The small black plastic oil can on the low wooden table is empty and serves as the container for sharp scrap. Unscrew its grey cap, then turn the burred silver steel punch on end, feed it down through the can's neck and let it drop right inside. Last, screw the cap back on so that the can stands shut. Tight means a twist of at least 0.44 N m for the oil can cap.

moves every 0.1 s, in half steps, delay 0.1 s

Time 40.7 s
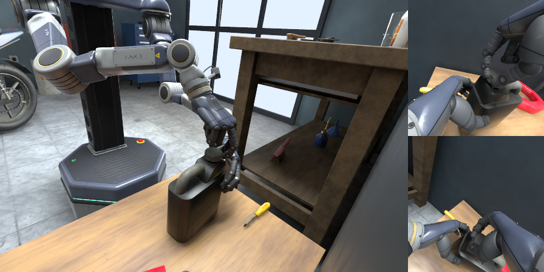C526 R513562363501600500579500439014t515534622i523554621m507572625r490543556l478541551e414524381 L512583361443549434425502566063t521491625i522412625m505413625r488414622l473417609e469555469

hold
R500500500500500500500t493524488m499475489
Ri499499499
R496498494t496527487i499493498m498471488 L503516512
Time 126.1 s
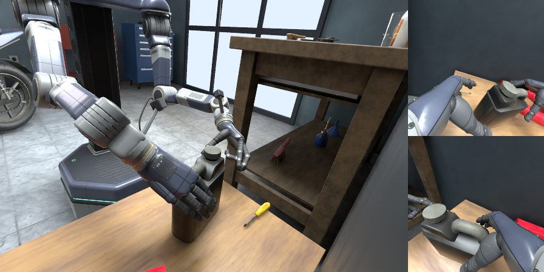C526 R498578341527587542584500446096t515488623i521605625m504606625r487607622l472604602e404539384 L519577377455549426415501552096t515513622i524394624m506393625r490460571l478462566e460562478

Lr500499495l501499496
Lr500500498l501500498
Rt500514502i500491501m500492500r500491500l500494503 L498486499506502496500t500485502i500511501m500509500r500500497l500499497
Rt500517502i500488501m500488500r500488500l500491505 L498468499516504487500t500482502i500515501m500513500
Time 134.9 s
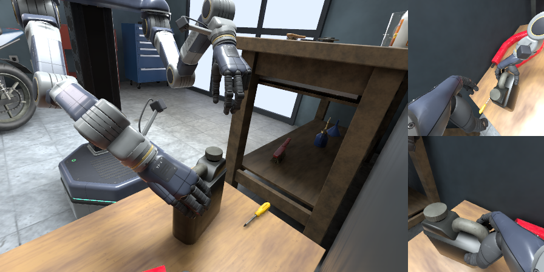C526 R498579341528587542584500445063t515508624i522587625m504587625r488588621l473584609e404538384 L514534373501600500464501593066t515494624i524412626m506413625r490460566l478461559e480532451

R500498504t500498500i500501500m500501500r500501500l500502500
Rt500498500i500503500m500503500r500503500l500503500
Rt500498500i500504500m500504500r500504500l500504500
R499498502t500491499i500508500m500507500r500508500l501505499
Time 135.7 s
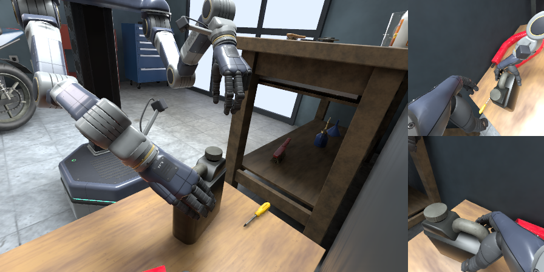C526 R498578341526587542584501446095t515491624i521599626m504602625r488602622l472597606e404538383 L514534373501600500464501593066t515494624i524412626m506413625r490460566l478461559e480532451

R483450478i500503499
R479436472t500501500
R478428469
R477430467
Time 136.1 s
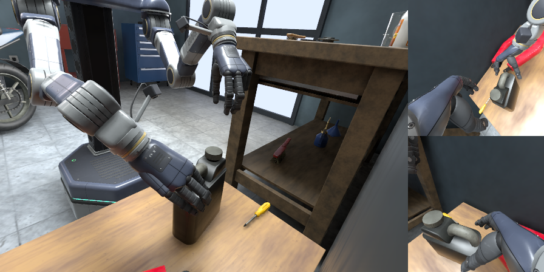C526 R495567335527587542584500446090t515493624i521596627m504600625r488601622l472600604e403534379 L514534373501600500464501593066t515494624i524412626m506413625r490460566l478461559e480532451

R481440473
R486454481e496470479
R493474491
R496492498
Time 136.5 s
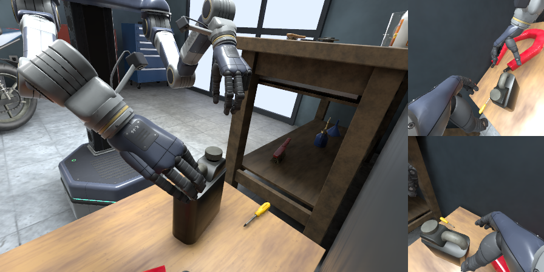C526 R491555329527587542584500446090t515493624i521597627m504600625r488601622l472601604e403528375 L514534373501600500464500593066t515494624i524412626m506413625r490460566l478461559e480532451

hold
hold
hold
hold
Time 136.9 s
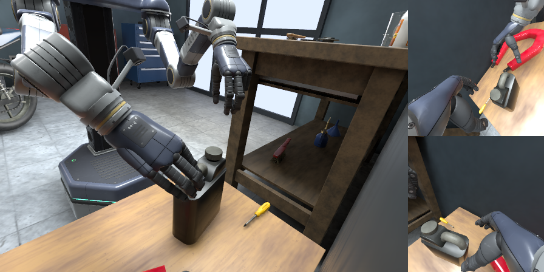C526 R491555329527587542584500446090t515493624i521597627m504600625r488601622l472601604e403528375 L514534373501600500464500593066t515494624i524412626m506413625r490460566l478461559e480532451

hold
hold
hold
hold
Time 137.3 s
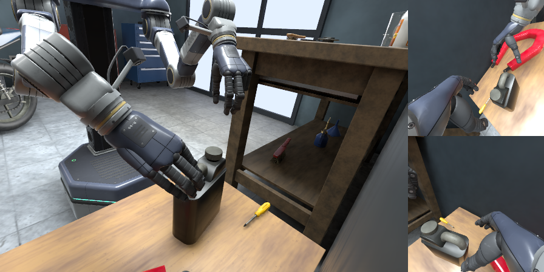C526 R491555329527587542584500446090t515493624i521597627m504600625r488601622l472601604e403528375 L514534373501600500464501593066t515494624i524412626m506413625r490460566l478461559e480532451

done
